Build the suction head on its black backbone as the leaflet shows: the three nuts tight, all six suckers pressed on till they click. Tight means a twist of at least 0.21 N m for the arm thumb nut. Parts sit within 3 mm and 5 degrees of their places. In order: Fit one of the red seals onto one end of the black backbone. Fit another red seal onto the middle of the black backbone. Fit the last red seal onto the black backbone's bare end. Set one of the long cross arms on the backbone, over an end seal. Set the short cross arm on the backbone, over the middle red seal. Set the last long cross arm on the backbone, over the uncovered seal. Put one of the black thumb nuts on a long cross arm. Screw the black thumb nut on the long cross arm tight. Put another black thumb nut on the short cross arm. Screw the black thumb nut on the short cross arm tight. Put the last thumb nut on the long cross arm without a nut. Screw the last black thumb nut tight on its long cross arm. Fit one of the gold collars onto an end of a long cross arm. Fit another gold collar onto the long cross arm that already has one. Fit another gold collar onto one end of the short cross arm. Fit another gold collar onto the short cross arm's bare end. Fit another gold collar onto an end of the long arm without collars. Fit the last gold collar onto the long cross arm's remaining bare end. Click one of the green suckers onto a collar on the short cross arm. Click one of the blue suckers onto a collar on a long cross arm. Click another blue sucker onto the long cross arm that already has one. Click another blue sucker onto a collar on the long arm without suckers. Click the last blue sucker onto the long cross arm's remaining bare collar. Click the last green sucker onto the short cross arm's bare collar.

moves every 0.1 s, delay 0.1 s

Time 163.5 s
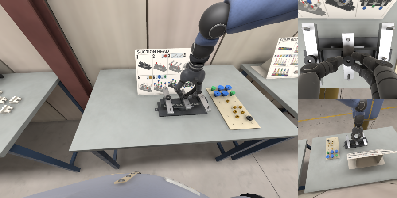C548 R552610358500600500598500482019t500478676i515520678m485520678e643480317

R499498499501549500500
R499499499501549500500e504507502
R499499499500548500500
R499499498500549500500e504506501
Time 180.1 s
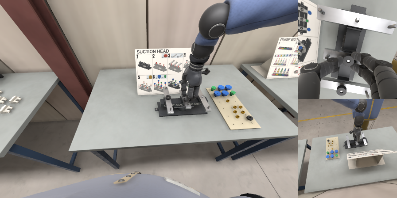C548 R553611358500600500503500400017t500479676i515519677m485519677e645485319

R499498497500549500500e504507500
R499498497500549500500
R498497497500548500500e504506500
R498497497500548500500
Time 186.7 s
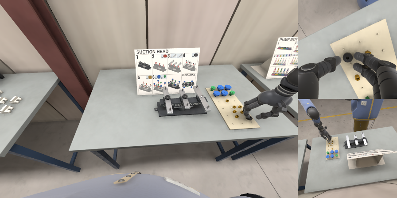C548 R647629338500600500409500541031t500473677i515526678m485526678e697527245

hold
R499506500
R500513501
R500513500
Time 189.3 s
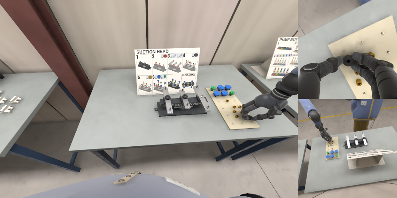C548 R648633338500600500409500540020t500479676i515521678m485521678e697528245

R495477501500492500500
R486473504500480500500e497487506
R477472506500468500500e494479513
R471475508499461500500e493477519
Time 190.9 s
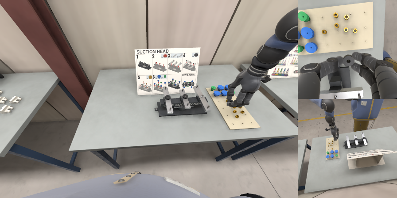C548 R609610350500600500505500400019t500479676i515521677m485521678e682499275

R472492508500461500500e488488518
R472492508500461500500e487489519
R471492508500460501500e486489519
R470492508500460501500e485488519
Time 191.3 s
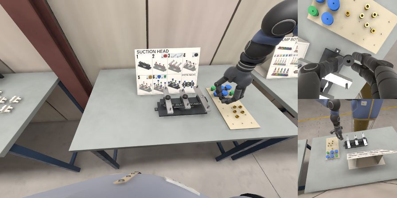C548 R598607354500600500559500419019t500479676i515521677m485521678e675493284

R469492508500460500500e483488521
R466492510500460500500e481488523
R465492511500461501500e479489524
R467495510500468501500e481491522
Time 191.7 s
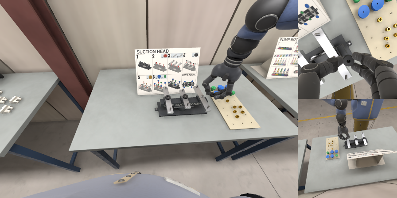C548 R584604358500600500594500466019t500479676i515521677m485521678e665486295

R473499507500476501500
R484500503500486500500
hold
hold
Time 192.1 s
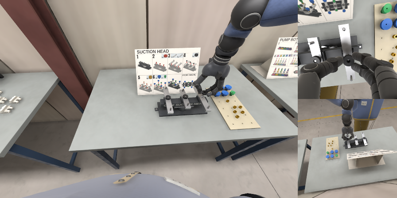C548 R577605360501600500599499488019t500479676i515521677m485521678e660484300

hold
hold
R498500500
R498501500
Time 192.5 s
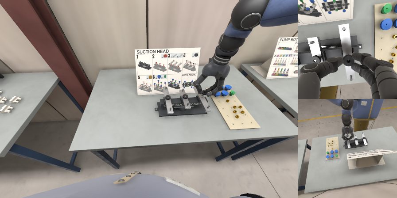C548 R577605360500600500599500488019t500479676i515521677m485521678e661484300

R498502500
R498502499
R499503499
R499503499
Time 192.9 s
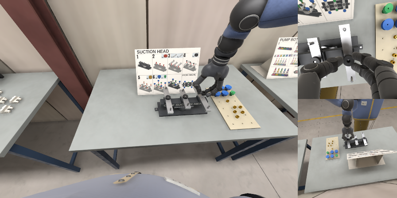C548 R577606360500600500599500488019t500479676i515521677m485521678e660485301

R499504499
R499504499
R499504499
R499504499
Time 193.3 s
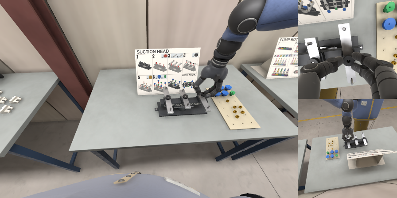C548 R577608360500600500599500488019t500479676i515521677m485521678e661486302

R499504499
R499503499
R498501499
hold
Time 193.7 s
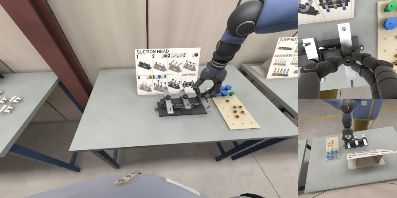C548 R577610360500600500599500488019t500479676i515520677m485521678e661487303

R499500499
hold
R499500499500503500500i500495499
R499499499500520500500e504503498
R500498500500539500500
R500498500500548500500e505506499
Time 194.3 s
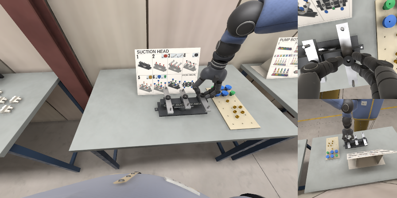C548 R577610360500600500595500469019t500479676i515521678m485521678e661488303

R500498499501550500500
R499498499501550500500e504506499
R499498499500550500500
R499498499500550500500e503506500
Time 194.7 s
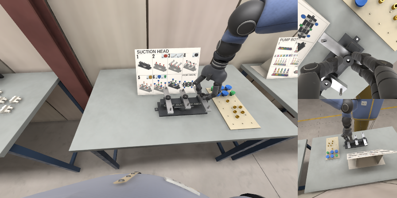C548 R577610360500600500551500414019t500479676i515520678m485520678e662490303

R499498499501550500500
R499498498501550500500e504506499
R499499498500550500500
R499498498500550500500e503506501
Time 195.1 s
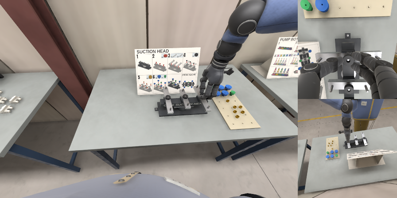C548 R578610360500600500480500402019t500478676i515520678m485520678e663492303

R499498498500550500500i500496499m500495498
R499498498500550500500e503506500
R499499498500550500500
R498498498501550500500e503506499
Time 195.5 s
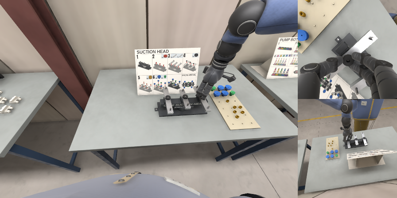C548 R578610360500600500420500440019t500478676i515520678m485520678e664494303

R498498498501550500500
R498498498500549500500e502505500
R498499498500549500500
R497499499500550500500e502505501
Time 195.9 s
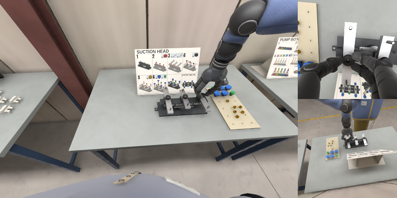C548 R578610360500600500400500509020t500478676i515520678m485520678e665495303

R497498499500550500500
R497498499501550500500e503506500
R497499499501550500500
R497498499501550500500e502505500
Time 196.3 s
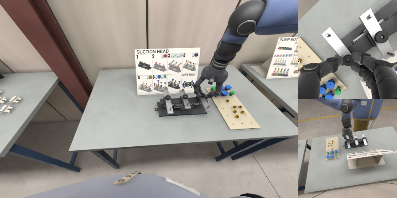C548 R578610360500600500432500573019t500478676i515520678m485520678e665497304

R497498499500549500500t500508497i500497499m500495499
R497498499500538500500t500503499i500499500m500498500e500497498
R498499500500524500500t500499500i500501500m500501500e497488496
R498498500500512500500t500498500i500502500m500502500
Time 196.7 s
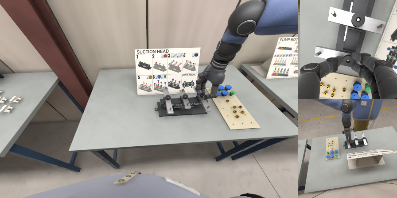C548 R578610359500600499486501599020t500478677i515520678m485521678e664495304

R498498499500506500500t500497500i500503500m500503500e500497498
R498499499501503500500t500497500i500504500m500503500
R499499499501502500500
R499498499500497500500
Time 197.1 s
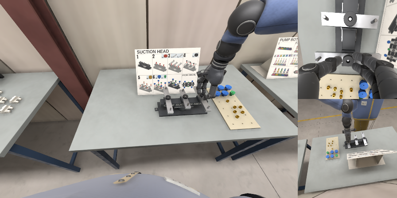C548 R578610359500600500495500600027t500474677i515523678m485524678e664494303

R499497500500490500500m500501500
R499497500500475500500i500501500m500501500e501499497
R500498499500460500500
R500498499500452500500e500497497
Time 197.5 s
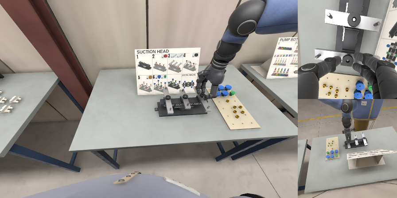C548 R578609360500600500471500596029t500473677i515525678m485525678e664493303

R500498499499450500500
R499498500499451500500e499496499
R499499500500451500500
R499498500500450500500e499497498
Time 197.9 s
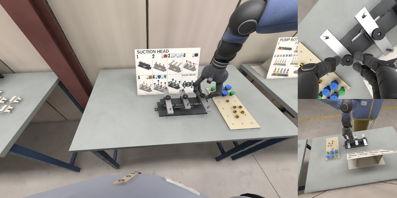C548 R578609360500600500415500553030t500473677i515525678m485525678e663491302

R499499499500450500500
R499498500500450499500e499497499
R499498500500451499500
R498498500500451500500e499496499
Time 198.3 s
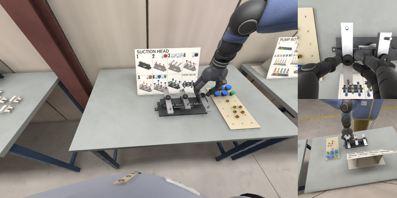C548 R578609360500600500402500483030t500473677i515525678m485525678e662489302

R498499499500450500500
R498499499500451500500e499496498
R498500499499452500500e502504500
R498498500500452500500
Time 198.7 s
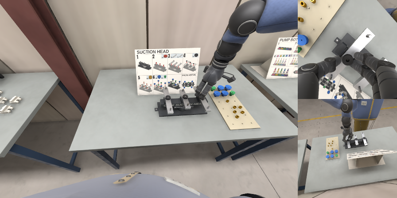C548 R578609360500600500437500422030t500473677i515525678m485525678e662488302

R498498500500452500500
R498499499500451500500e499499500
R498499499500450499500
R498498499500450500500e498497499
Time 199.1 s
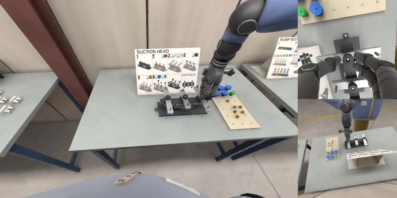C548 R578609360500600500504500400030t500473677i515525678m485525678e661487302

R498499499500450500500
R499499499500450500500e500497498
R499500498500450500500
R498499498500451500500e499497498
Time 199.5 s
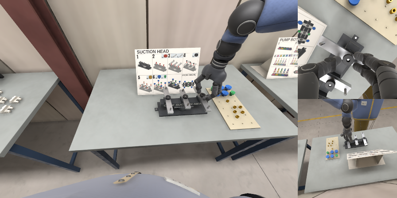C548 R577610360500600500570500428030t500473677i515525678m485525678e660485302

R498500498500452500500
R499499499500461500500
R499499499500475500500t500502500i500498500m500498500e500499499
R499499499500487500500t500505500i500495500m500494500
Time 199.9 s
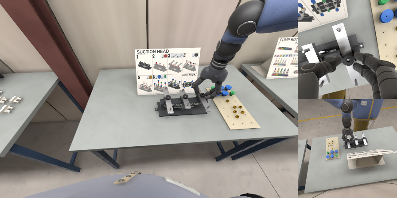C548 R577610360500600500598500482030t500473677i515525678m485525678e660484302

R499499499500494500500t500505500i500495500
Rt500505500i500495500m500494500
R499498500500499500500t500500499i500499500m500494500
Rt500503499i500498499m500498499
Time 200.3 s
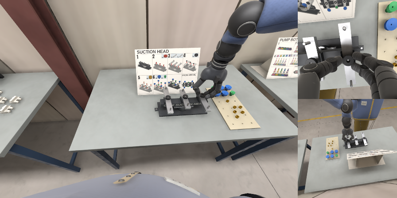C548 R577610360499600500600501490022t500477677i515521679m485520679e659483301

Rt500507497i500496498m500496498
R498499499500501500500t500509497i500495498
R498499499500515500500t500507498i500496499
R499498500500534499500t500507498m500495498e503505501
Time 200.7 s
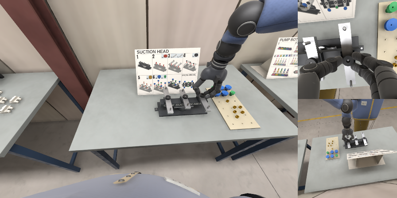C548 R577610360499600500599501488020t500478676i515521678m485520678e660484302

R499498500500546499500i500495499m500494498
R499498499501550500500t500508498m500493498e504507500
R500498499501551500500t500509497i500494498m500492497
R500498499501551500500e504507499
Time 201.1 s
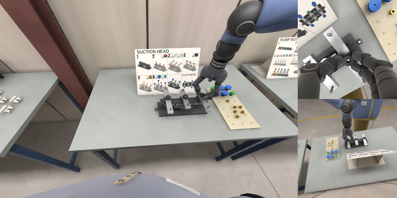C548 R577610360500600500571500430020t500478677i515520678m485520678e661486302

R499499499500550500500m500493498
R499498499500550500500e503506500
R499498499500550500500
R499499499500551500500e504506500
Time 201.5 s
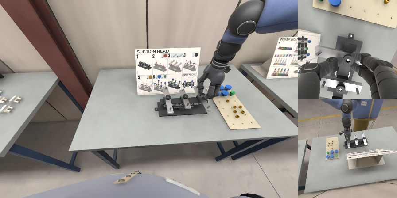C548 R578610360500600500506500400020t500478677i515520678m485519678e662488302

R499499499500551500500
R499498498500550499500
R499499498500550499500e504507501
R499499498501550500500
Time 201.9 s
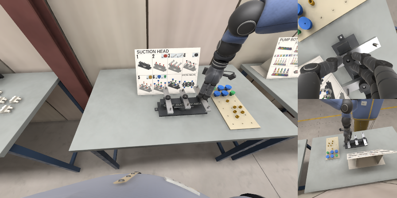C548 R578610360500600500437500422019t500478677i515520678m485519678e662490303

R499498498501551500500e504506499
R499499498500551500500
R498499499500550500500e503505500
R498498499500550500500
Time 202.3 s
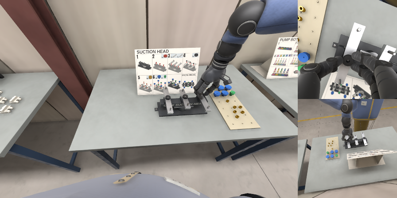C548 R578610360500600500401500485019t500478677i515520678m485519678e664492303

R498498498501549500500e502506500
R498499499501548500500
R498498499500548500500e503506500
R498498499500548500500
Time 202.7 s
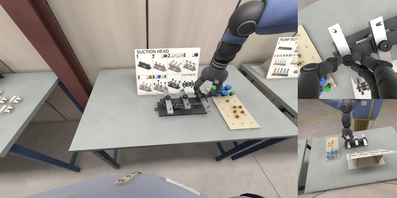C548 R578610360500600500415500553019t500478677i515520678m485519678e664494303

R497499499500548500500e503506500
R497499499501548500500
R498498499501544500500t500506498i500497499m500496498e502502499
R498498499500531500500t500501500i500499500m500499500e499493497
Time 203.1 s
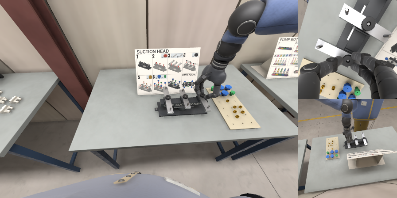C548 R578610360500600500469500595019t500478677i515519678m485519678e665495304

R498498499500518500500t500499500i500501500m500501500e495488497
R498498499500510500500t500497500i500502500m500502500
R499499499500505500500t500496500i500504500m500503500
R499499499500503500500i500504500m500503500
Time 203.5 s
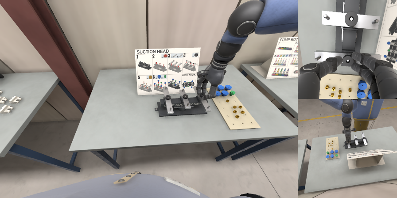C548 R578610360500600500494500600024t500475677i515521678m485522679e663491303

R499498499500500500500m500503500
R499498499500494500500m500503500
R499498499500485500500i500501500e501498497
R499497500500469500500i500501500
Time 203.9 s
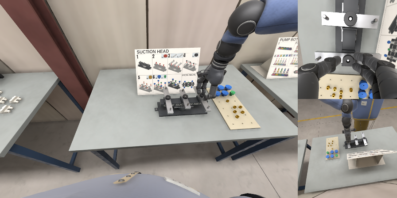C548 R578610359500600499490501599030t500473677i515524678m485525679e663491303

R499497500500456500500e500496497
R500498499500451500500
R500498499500451500500e499497498
R499498500500451500500
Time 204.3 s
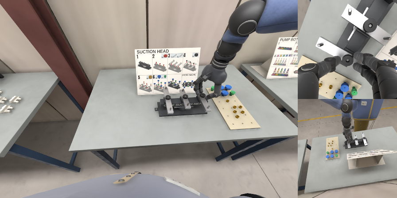C548 R578609360500600500433500575030t500473677i515525678m485526679e663489302

R499498500500450500500e499496498
R499500499500450500500
R499499499500451499500e502505501
R499498500500452499500
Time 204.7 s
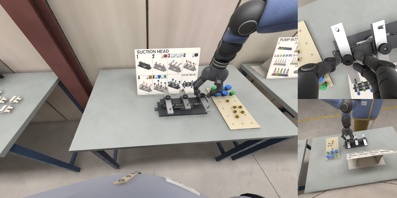C548 R578610360500600500401500512030t500473677i515525678m485526679e662488302

R499499500500452500500
R498499500499452500500e499498500
R498499500499451500500
R498498500500450500500e497495499
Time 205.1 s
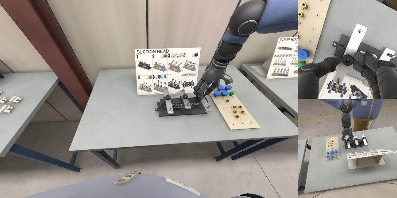C548 R578609360500600500417500444030t500473677i515525678m485526679e661487302

R498499499500450500500
R498498499500450500500e499496498
R498499499500450500500
R498498500500451500500e499496498
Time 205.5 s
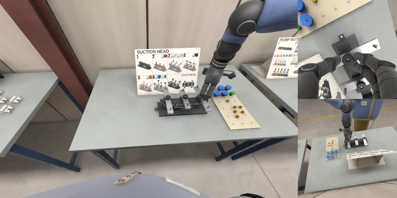C548 R578609360500600500475500403030t500473677i515525678m485526679e660485302

R498498499500451500500
R498498499500451500500e499496498
R499499499500451500500
R499500499500451500500e499497499
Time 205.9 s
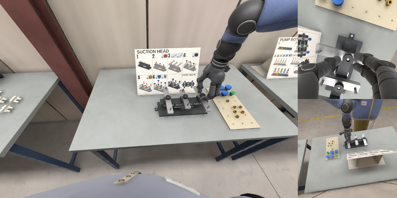C548 R577609360500600500545500411030t500473677i515525678m485526679e659483301

R498500499500450500500
R498499498500450500500e498496499
R499500498500454500500
R499499499500466500500e504507500
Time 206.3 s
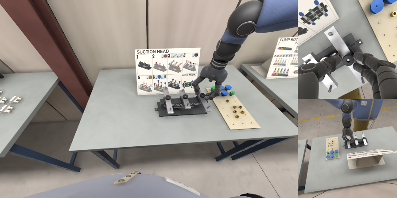C548 R577610360500600500593500463030t500473677i515525678m485526679e658481301

R499499499500480500500t500506499i500495500m500494499
R499499499500491500500
R498499499500496500500t500506499m500494499
Rt500501500i500495500m500495500
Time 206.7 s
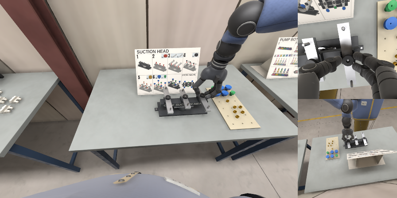C548 R577610360500600500599500489023t500477677i515522678m485521678e659482301

R499498499i500499500m500499500
Rt500503499i500497499m500497499
Rt500508497i500495498m500495498
R498499499500504500500t500510497i500494498m500494498
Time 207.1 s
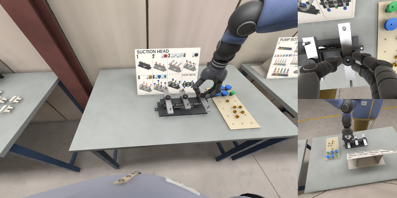C548 R577610360500600500599500490021t500477677i515521678m485521678e659482301

R499499500500522500500m500494498
R499498500501540500500i500494498m500493498e504507500
R499498500501549500500
R499498499500550500500e504507501
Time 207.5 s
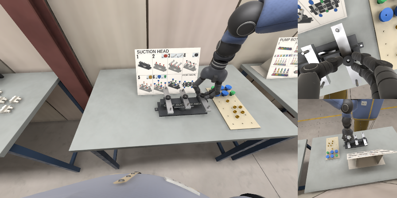C548 R577610360500600500588500453020t500478676i515520678m485520678e660484302

R500499499500550500500
R499499499500550499500e504506501
R499498499500551500500
R499498499500551500500e503506500
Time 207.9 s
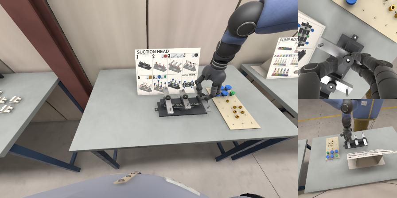C548 R577610360500600500534500406019t500478677i515520678m485520678e661487302

R500499499501550500500
R499498499501550499500e503506501
R499498498500551500500
R499499498500550500500e503506500
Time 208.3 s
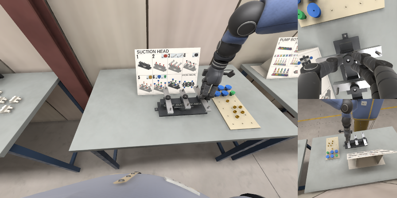C548 R578610360500600500462500407019t500478677i515520678m485519678e662489302

R499499498500550500500
R499498498500550500500e503506500
R499499498500550500500
R499499498500550500500e503506500
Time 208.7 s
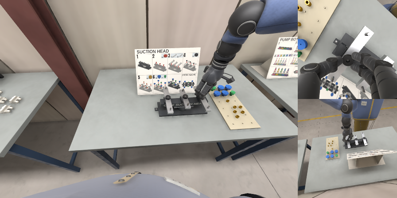C548 R578610360500600500410500457019t500478677i515519678m485519678e663491303

R498499498500550500500
R498498498500550500500
R498499498501549500500e503506500
R498499498501549500500
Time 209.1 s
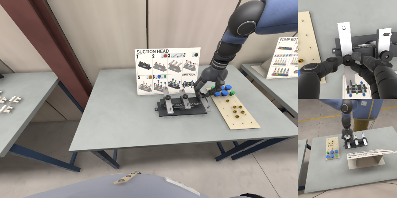C548 R578610360500600500404500528019t500478677i515519678m485519678e664492303

R498498498500548500500
R498499499500548500500e503507501
R497499499500547500500
R497498499501548500500m500495498e502505500
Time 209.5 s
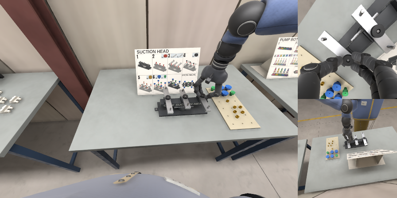C548 R578610360500600500445500583019t500478677i515519678m485519678e664494304

R498499499501539500500t500504498i500498499m500498499
R497498499500526500500t500499500i500501500m500501500
R498498499500514500500t500498500i500502500m500501500
R498499500500507500500t500497500i500503500m500502500
